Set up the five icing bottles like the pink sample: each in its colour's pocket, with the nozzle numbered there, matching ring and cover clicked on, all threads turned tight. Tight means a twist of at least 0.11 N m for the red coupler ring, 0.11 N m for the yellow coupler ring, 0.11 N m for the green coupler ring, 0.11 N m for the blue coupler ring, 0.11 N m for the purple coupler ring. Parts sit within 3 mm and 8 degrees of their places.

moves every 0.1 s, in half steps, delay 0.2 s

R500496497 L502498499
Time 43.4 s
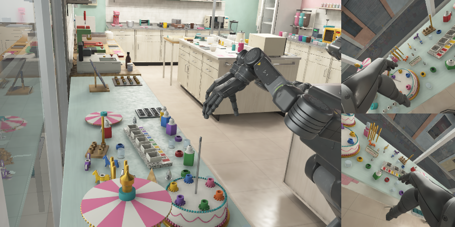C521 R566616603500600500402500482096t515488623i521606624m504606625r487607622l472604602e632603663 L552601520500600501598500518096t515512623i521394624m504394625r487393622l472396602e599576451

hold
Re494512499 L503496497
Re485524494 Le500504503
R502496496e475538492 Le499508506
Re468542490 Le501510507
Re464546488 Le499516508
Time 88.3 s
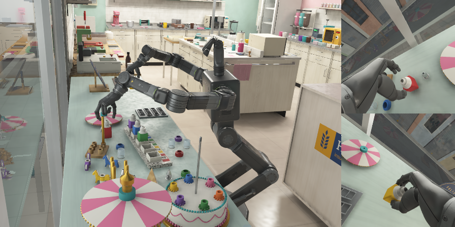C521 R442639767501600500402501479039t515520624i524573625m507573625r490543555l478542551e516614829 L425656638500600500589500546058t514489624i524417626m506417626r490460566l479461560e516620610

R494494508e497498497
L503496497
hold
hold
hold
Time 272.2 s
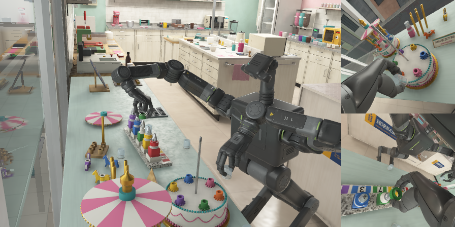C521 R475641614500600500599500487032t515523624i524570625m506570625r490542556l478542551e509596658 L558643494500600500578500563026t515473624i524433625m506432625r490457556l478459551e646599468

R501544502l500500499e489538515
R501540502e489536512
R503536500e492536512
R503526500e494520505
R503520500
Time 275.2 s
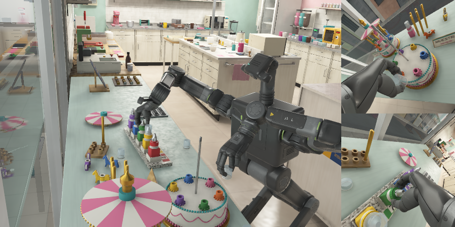C521 R475656614500600499438500578031t514523624i524569625m506569625r490543556l478542551e512605672 L559643494500600500578500563026t515473624i524433625m506432625r490457556l478459551e646599468

Rt502499500i500502500m500502500
R501500502t501499500i500502500m500502500
Rt500498500i500503500m500503500
Rt500493500i500506500m500507500r500498503l500499503
Rr500497504
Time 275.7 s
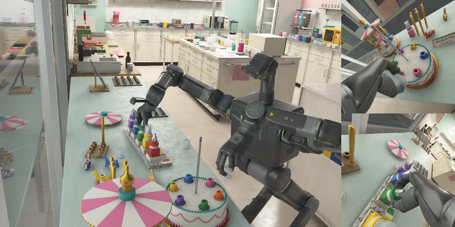C521 R475657614500600501453499588037t516520624i524572625m506572625r490543556l478542551e509603666 L558643494500600500578500563026t515473624i524433625m506432625r490457556l478459551e646599468

Rt500497500r500498507l501498506
R503496500498492501500l501499503
R503496500498452501500r500500504
R501496502500406500500t499500500l500500502e529526572
R503496503500378500500r500500502
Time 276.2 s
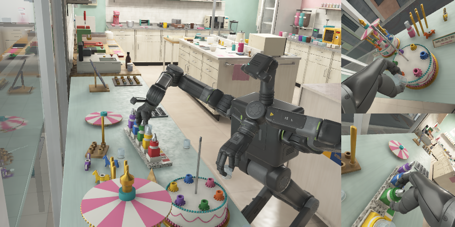C521 R475656614500600500449500586048t516515624i524578625m506578625r490540563l478539556e509603666 L558643494500600500578500563026t515473624i524433625m506432625r490457556l478459551e646599468

R503496503500372500500
R501496502500374500500l501500502
R501498502500376500500
R502498499498380501500
R502498499498384501500
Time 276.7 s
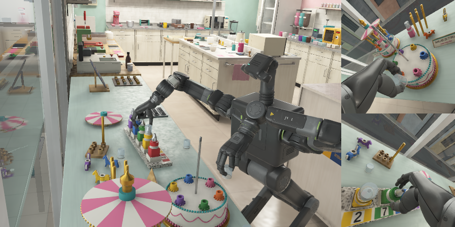C521 R475656614501600501400501501048t515515624i524578625m506578625r490540566l479539559e519616688 L559643494500600500578500563026t515473624i524433625m506432625r490457556l478459551e646599468

R500498500498386501500
R500498500497390500500
R500496500497390500500
R502498499500392500500
R502498499498390501500
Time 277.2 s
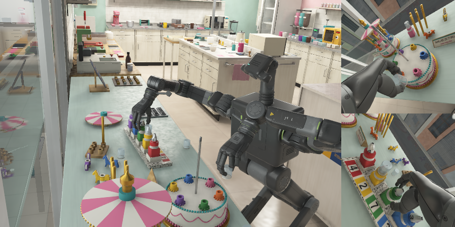C521 R475656614500600500443501418048t515515624i524578625m506578625r490540566l479539559e527629698 L559643494500600500578500563026t515473624i524433625m506432625r490457556l478459551e646599468

R502498499498386501500
R502498499498378501500
R502496496500372500500e438448416
R502498496500370500500t500502500i500499500m500498500
R503498497500370500500t500504500
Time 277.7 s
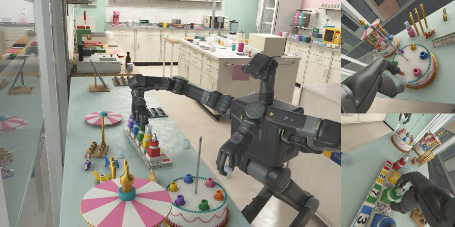C521 R475656615500600500537500407048t515515624i524578625m506578625r490540566l479539559e519622689 L558643494500600500578500563026t515473624i524433625m506432625r490457556l478459551e646599468

R504498499500372500500t500501500m500499500e451472400
R504498499500406500500t500505500i500495500m500495500
R503496500501448502500t500505500
R504498502501480502500i500495500m500495500 Lt503482495i498510497
Rt500505500i500496500m500495500
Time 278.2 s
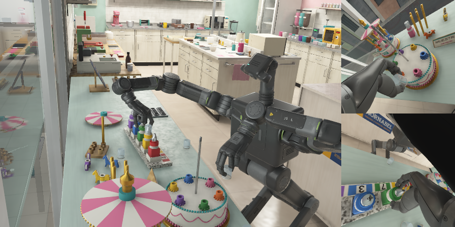C521 R475656614501600499597499477040t515519625i524574625m506574625r490540566l479539559e506614667 L558643494500600500578500563026t515473624i524433625m506432625r490457556l478459551e646599468

Rt500500499i500496500m500495500
Ri500498500m500499500
Rt501508499i499498500m500498499
R500498500500518500500t501516497i499496499m500495498r500500497l500500498
R501500502500558500500t502521495i499492498m500491497
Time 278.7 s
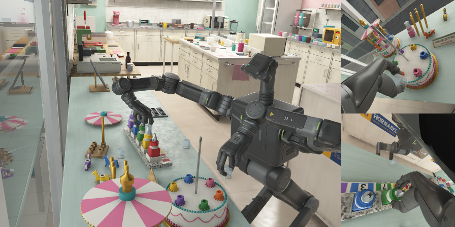C521 R475656614500600500598500482035t515520624i524570625m506570626r490540566l479539559e505613665 L558643494500600500578500563026t516474624i523433625m506432625r490457556l478459551e646599468

R501500502500598500500i499491498r500500497l501500497e533516574
R503500503500616500500t502518496i499490498m500490497r500500497 Lt500482495
R503498503500620500500r500500497l501500498
R503498503500622500500r500500497l500500498
R501500502500620500500
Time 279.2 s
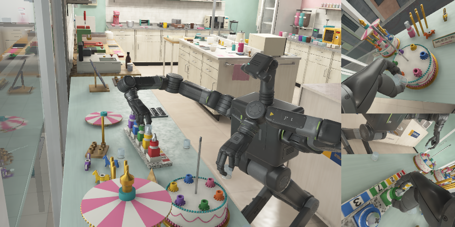C521 R475656614500600500568500427031t514524624i524570625m507570625r490540562l479539556e511616677 L558643494500600500578500563026t516474624i523433625m506432625r490457556l478459551e646599468

R501500502500616500500m499490497r500501497l500500498
R501500502500616500500
R501500502501614502500l500501498
R503500500501610502500r499501498
R503500500501610502500
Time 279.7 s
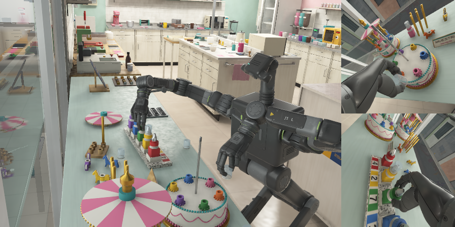C521 R475657614501600500475500403031t515524624i524570625m506570625r490541558l479540553e524626695 L559643494500600500578500563026t515474624i523433625m506432625r490457556l478459551e646599468

R503500500500608500500
R500500500500610500500r500502499l500501499
R502500499500612500500e465456464 Le498500501
R502500499500616500500
R500500500502620499500
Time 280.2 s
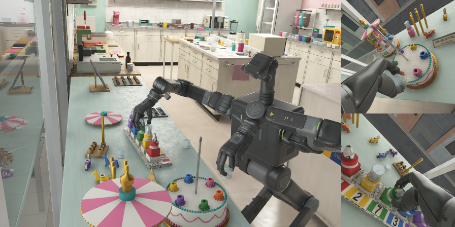C521 R475657614500600500408500462031t515524624i524570625m506569625r490543556l478541551e526628696 L559643494500600500578500563026t515474624i523433625m506432625r490457556l478459551e646599468

R502502499502620499500e443426412
R502500499502620499500
R502500499502620499500e455436402
R502502499502620499500t501517496i499492498m500492497e465442404
R501500502503590500500t501508499i499496499m500496499
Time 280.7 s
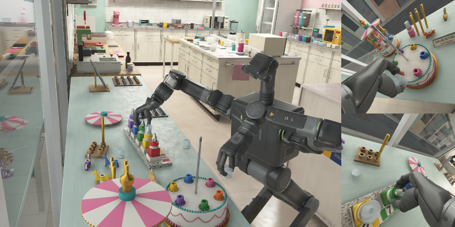C521 R475657614500600500419500558031t515523624i524570625m506569625r490543556l478541551e513612679 L559643494500600500578500563026t515474624i523433625m506432625r490457556l478459551e646599468

R501500502500552500500t501500500i500501500m500501500
Rt500499500i500501500m500501500
Rt500499500i500502500m500502500
R501500502500500500500t500499500i500502500m500502500
Rt500497500i500504500m500504500
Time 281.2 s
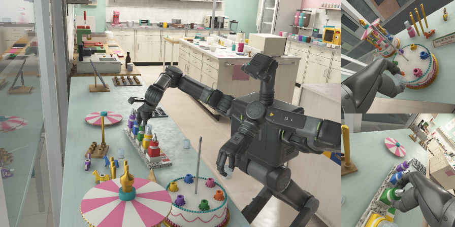C521 R475657614500600500459500591035t515521625i524571625m506571625r490543556l478541551e508604665 L558643494500600500578500563026t515474624i523433625m506432625r490457556l478459551e646599468

Rt500494500i500506500m500507500r500498504l500500503
Rl500499503
Rt500497500r500498507l501498506
R503496500500496500500r500500504e503496503 Lt500482495
R503496500500460500500r500500504l500500503e513498528
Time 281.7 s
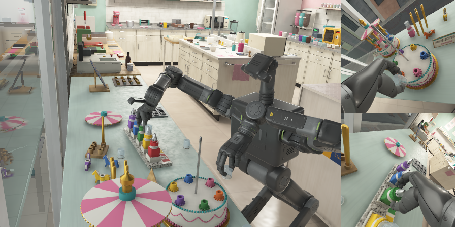C521 R475657614500600500459500591048t515515625i524578625m506578625r490541559l478541554e508604665 L558643494500600500578500563026t515474624i523433625m506432625r490457556l478459551e646599468

R503496500500416500500l500500502
R503496503498388501500r500500502
R503496503498380501500
R501496502498380501500t500501500r500499501l501500501e550566599
R501498502500382500500r500499501
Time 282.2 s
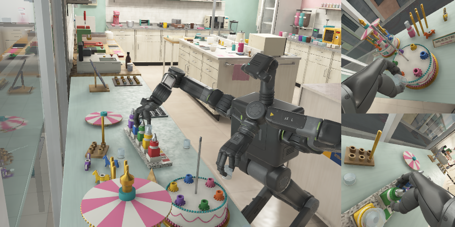C521 R475657614500600500417500555049t515515625i524578625m506579625r490541565l478539559e512607675 L559643494500600500578500563026t514474624i523434625m506432625r490457556l478459551e646599468

R500498500500382500500
R501498502500386500500
R501496502498388501500
R503498500498390501500
R502498499498392501500
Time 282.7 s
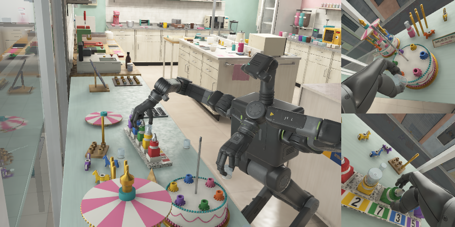C521 R475657614501600501409501460048t515515625i524578625m506579625r490540566l479539560e524625695 L559643494500600500578500563026t514474624i523434625m506432625r490457556l478459551e646599468

R499498498498392501500
R499496498498390501500
R502498499500388500500
R503498497500386500500e459454453
R503498497500382500500
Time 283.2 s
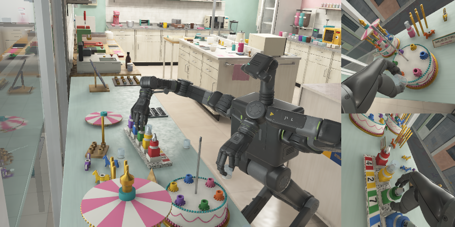C521 R475657614500600500478500402048t515515625i524578625m506579625r490540566l479539560e526628697 L558643494500600500578500563026t514474624i523434625m506432625r490457556l478459551e646599468

R500496497498382501500
R503498497500380500500
R503498497498380501500t500501500e446462407
R503498497500378500500t501507499i499497500m500497499r500500499l500500499
R502498499500396500500t500504500i500496500m500496500r500501500l500499500
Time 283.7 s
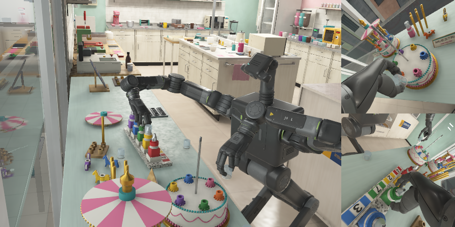C521 R475657614500600500570500429048t515515625i524578625m506579625r490540566l479539560e513617681 L558643494500600500578500563026t514474624i523434625m506432625r490457556l478459551e646599468

R503498497500430500500t500504500i500495500m500495500r500500501
R504498502501468502500t500503500i500495500m500496500r500500501
Rt500504500i500495500m500495500
Rt500499500i500495500m500496500
Ri500499500m500496500
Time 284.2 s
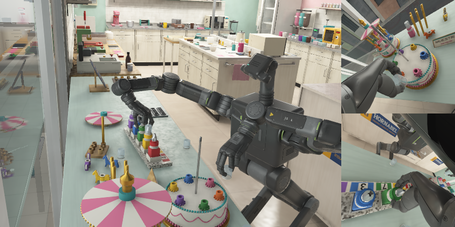C521 R475657614500600500599500483036t515521624i524572625m506573625r490540566l479539560e505613665 L558643494500600500578500563026t514474624i523434625m506432625r490457556l478459551e646599468

Rt500504500i500499500m500499500
R500498500500504500500t501513498i499496499m500498499r500500498l500501498
R500498500500536500500t502519496i499492498m500495498r500500497l501500497e512498524 Lt502482495i499509498
R501500502500580500500t502519495i499490497m500492497r500500497l501500497
R503498503500610500500t502519495i499489497m500490497r500500497l501501497
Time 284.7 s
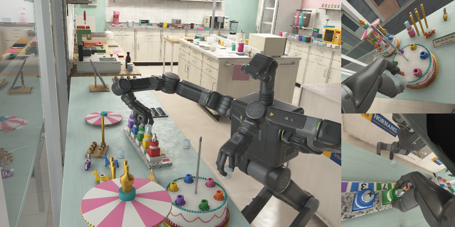C521 R475657614500600500598500481033t515523624i524570625m506571625r490540565l479539558e505613665 L558643494500600500578500563026t514474624i523433625m506432625r490457556l478459551e646599468

R503498503500620500500r500500497l501500497
R501498502500620500500r500500497l500500498e558536595
R503498500498620501500r500500497l500500498
R503498500498620501500
R501500502500618500500i498490498r500501497l500501498
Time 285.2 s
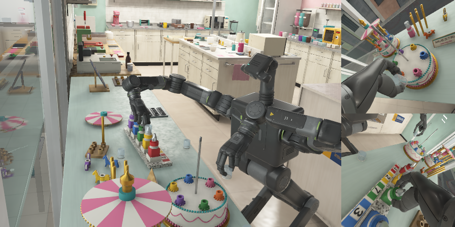C521 R475657614501600501543500410031t514524624i524569625m507571625r491540560l479539554e515618683 L558643494500600500578500563026t515474624i523433625m506432625r490457556l478459551e646599468

R500498500500614500500
R500498500501610502500
R502500499501610502500r499501499l500501499
R502500499500610500500
R502500499500610500500
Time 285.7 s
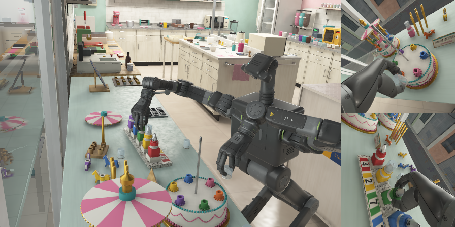C521 R475657614500600500450501414031t515524624i524570625m507570625r491541557l479540552e527628697 L559643494500600500578500563026t515474624i523433625m506432625r490457556l478459551e646599468

R500500500500614500500r500502499l500501499e471462472 Le500502500
R500500500500616500500
R500500500502618499500
R502500499502620499500
R502500499502622499500e445422405
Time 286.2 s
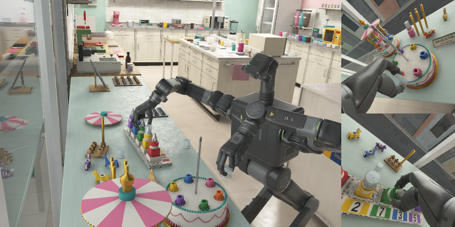C521 R475657614500600499400500491031t515524624i524570625m507570625r490543556l478542551e523623693 L559643494500600500578500563026t515474624i523433625m506432625r490457556l478459551e646599468

R502500499500622500500
R502500499502620499500
R503500500502608499500t502512497i499493498m499494498e471454415
R503500500502570499500t500503500i500498500m500498500
R503498503501534502500t500499500i500501500m500501500
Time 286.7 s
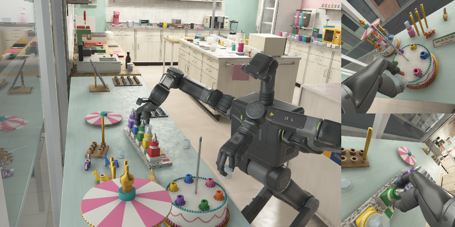C521 R475657614501600500440500580031t515523624i524569625m507570625r490543556l478542550e510608672 L558643494500600500578500563026t515474624i523433625m506432625r490457556l478459551e646599468

R503500503498510501500t500499500i500502500m500502500
Rt500499500i500502500m500502500
Rt500499500i500503500m500503500
R500498500500500500500t500494500i500507500m500506500r500499502l500499501
Rt500494500r500497503l501498505
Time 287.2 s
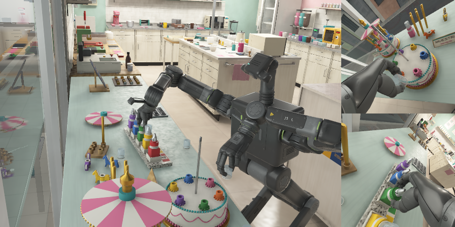C521 R475658614500600500461500592037t515520625i524572625m506572625r490543556l478542550e508604665 L559643494500600500578500563026t515474624i523433625m506432625r490457556l478459551e646599468

Rt500496500r500499505l500499504
R503496500500498500500r500499503l501498504
R503496500500466500500r500500502l501499504
R501494502500422500500r500500502l501499504e522512555
R503496503498392501500r500500502
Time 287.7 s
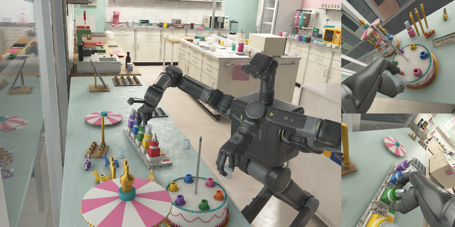C521 R475658614500600500459500591048t515515625i524578625m506578625r490541561l478539556e508604665 L558643494500600500578500563026t515474624i523433625m506432625r490457556l478459551e646599468

R503496503498382501500r500500502
R503498503500380500500r500500502l500500501
R501498502500380500500r500500502
R503498500498380501500r500500502
R503498500498384501500
